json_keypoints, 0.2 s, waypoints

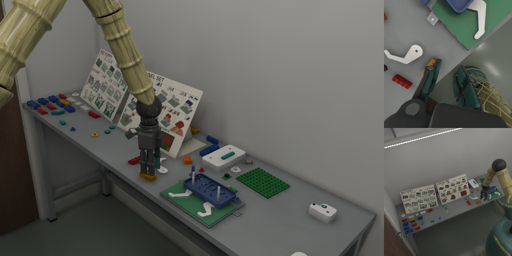R 594 -406 82, 0 -1 -100, -98 -18 0, 38. Base. Camera -353 -1053 781, 80 41 -43, 47 -88 3
{"arm": {"points": [593.9, -404.4, 201.9, 622.3, -400.4, 81.9, 565.4, -410.7, 82.0]}, "base": [0.0, 0.0, 0.000]}

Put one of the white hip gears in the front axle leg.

{"arm": {"points": [590.8, -395.9, 195.8, 618.8, -390.1, 75.8, 562.2, -402.1, 75.9]}}
